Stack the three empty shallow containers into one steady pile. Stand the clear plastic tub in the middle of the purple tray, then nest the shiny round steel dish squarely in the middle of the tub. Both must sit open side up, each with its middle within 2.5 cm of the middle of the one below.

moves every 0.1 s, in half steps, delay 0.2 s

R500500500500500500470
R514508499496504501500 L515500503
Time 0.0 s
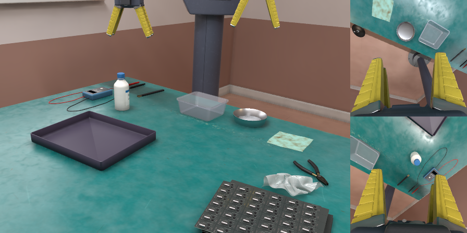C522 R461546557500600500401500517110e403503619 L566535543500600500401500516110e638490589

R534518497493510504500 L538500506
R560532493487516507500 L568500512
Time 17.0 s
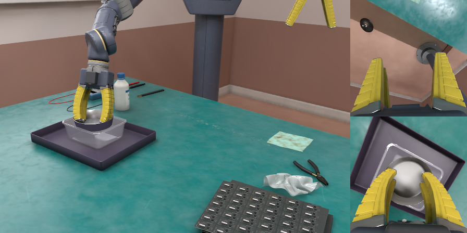C522 R439602490492593463402500522062e447525595 L616535552500600500401500516110e677493611

R500508498
hold
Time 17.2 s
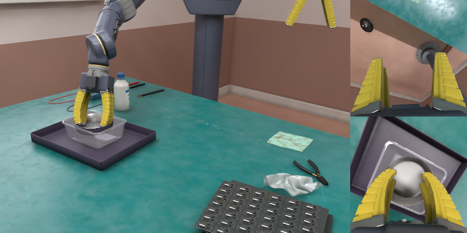C522 R439604490492593463402500522062e448525594 L616534552500600500401500516110e677493611

hold
R498500500
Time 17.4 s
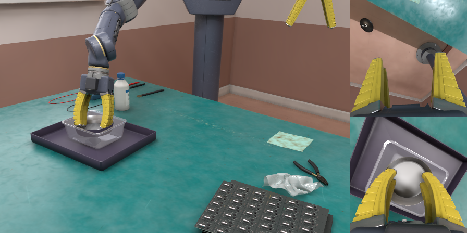C522 R439605490492593464402500522062e449525594 L616534552500600500401500516110e677493611

hold
hold
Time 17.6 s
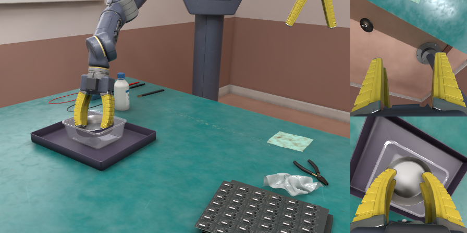C522 R439605490492593463402500522062e449525594 L616534552500600500401500516110e677493611

hold
R500502500500500500490
R500504500500500500490
R500504500500500500490
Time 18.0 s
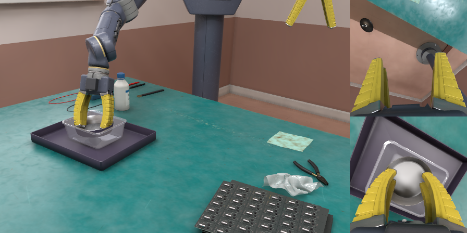C522 R439605490492593463402500522062e450525594 L616534552500600500401500516110e677493611

hold
R500500500500500500490
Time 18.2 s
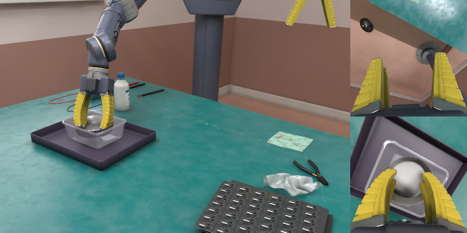C522 R439605490492593463402500522062e450525594 L616535552500600500401500516110e677493611

R500500500500500500490
R500500500500500500491
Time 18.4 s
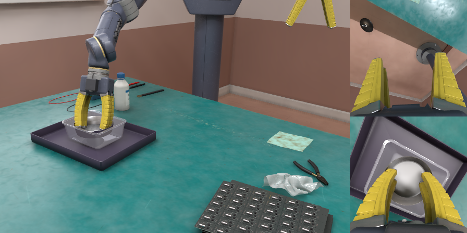C522 R439605490492593463402500522055e450525594 L616534553500600500401500516110e677493611

hold
hold
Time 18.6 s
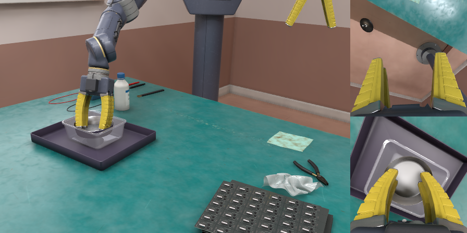C522 R439605490492593463402500522047e450525594 L616534553500600500401500516110e677493611

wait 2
R500498500
R500494500
R500478500
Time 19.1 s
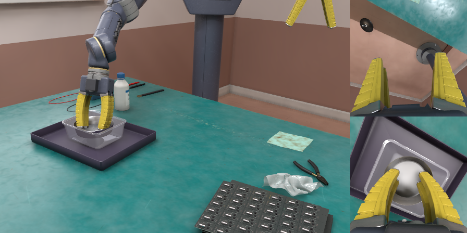C522 R439605490492593463402500522047e450525594 L616534552500600500401500516110e677493611

R500462502
R501440504e446476514
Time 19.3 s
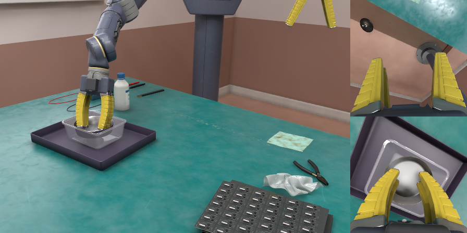C522 R439604490492593463402500522047e448525594 L616534552500600500401500516110e677493611

R503428512e436468518
R506424527
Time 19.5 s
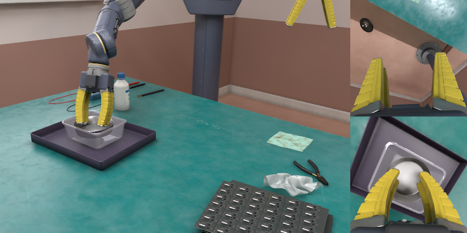C522 R439600490491593463402500522047e442523596 L616534552500600500401500516110e677493611

R510430549502500498540
R515438568502500498540
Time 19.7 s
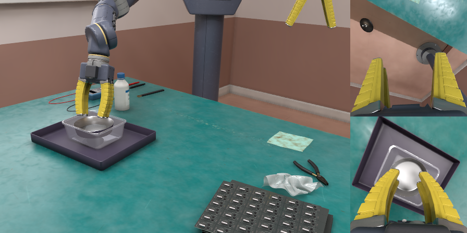C522 R440591492491593463402499522047e434520599 L616535552500600500401500516110e677493611

R520444582502500500540
R518450584502500500540
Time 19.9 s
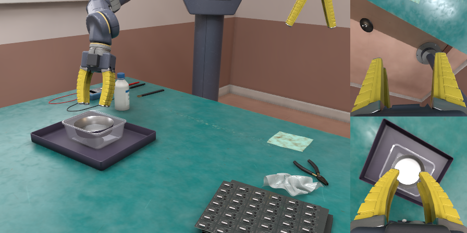C522 R441584497491592463403500522047e425518604 L616534552500600500401500516110e677493611

R516456576502500498540
R512468555502500498535
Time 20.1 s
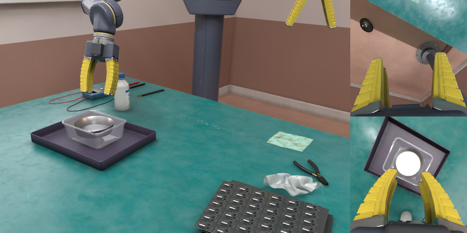C522 R443578506491592463403499522068e416516610 L616534553500600500401500516110e677493611

R509480535
R505492515
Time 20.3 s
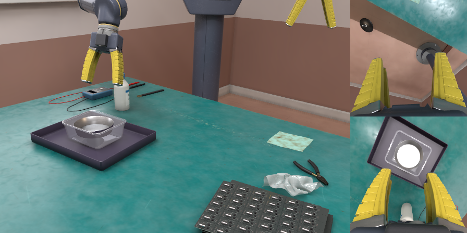C522 R444574514491592462403500523091e411514614 L616534553500600500401500516110e677493611

R501498506
hold
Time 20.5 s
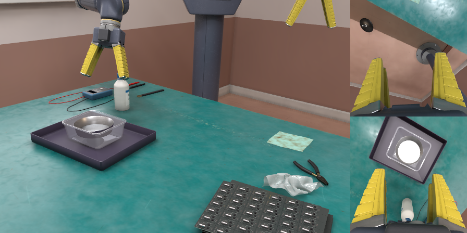C522 R445572517491592463403500523110e410514615 L616535552500600500401500516110e677493611

hold
hold
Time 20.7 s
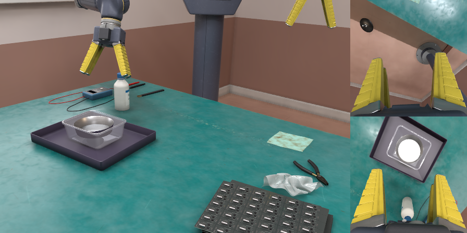C522 R445572517491593463403500523110e410514615 L616534553500600500401500516110e677493611

hold
hold
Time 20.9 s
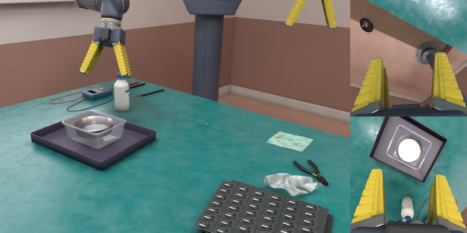C522 R445572517492593463403500523110e410514615 L616534553500600500401500516110e677493611

hold
hold
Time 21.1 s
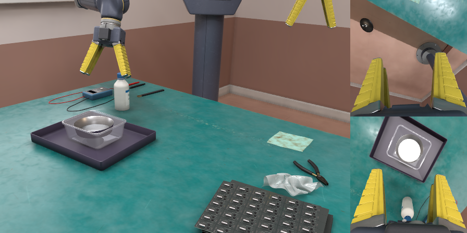C522 R445572517492593463403500522110e410514615 L616534552500600500401500516110e677493611

hold
hold
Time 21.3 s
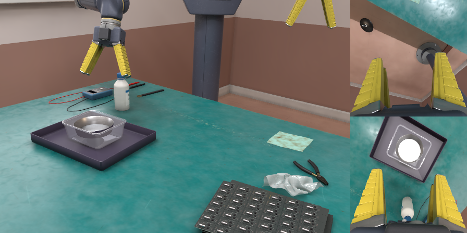C522 R445572517492593463403500522110e410514615 L616534552500600500401500516110e677493611

done
